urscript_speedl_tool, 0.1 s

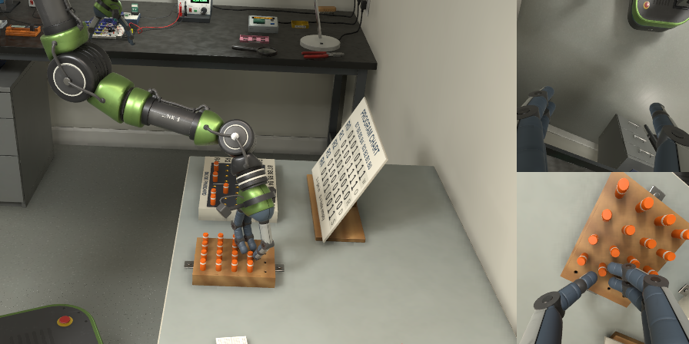R 31 838 1222, 0 100 0, -59 0 81, 14, tips 0 -16 145, 12 15 146, -12 15 146. L -453 756 2269, 0 100 0, -91 0 -41, 126, tips 0 75 145, 12 -74 147, -12 -74 147. Base. Camera 895, 2 47 88, 100 -5 0

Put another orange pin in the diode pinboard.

speedl(in_tool([0.000, -0.001, 0.011, 0.00, 0.00, 0.00]), a=5) # right
rq_move(240) # right
set_thumb([0.000, 0.016, 0.000]) # right
set_index([0.000, -0.015, 0.000]) # right
set_middle([0.000, -0.010, 0.000]) # right
speedl(in_tool([0.000, 0.000, 0.000, 0.00, 0.00, 0.00]), a=5) # left
rq_move(0) # left
set_thumb([0.000, 0.000, 0.000]) # left
set_index([0.000, 0.000, 0.000]) # left
set_middle([0.000, 0.000, 0.000]) # left
set_base([0.000, 0.000, 0.00])
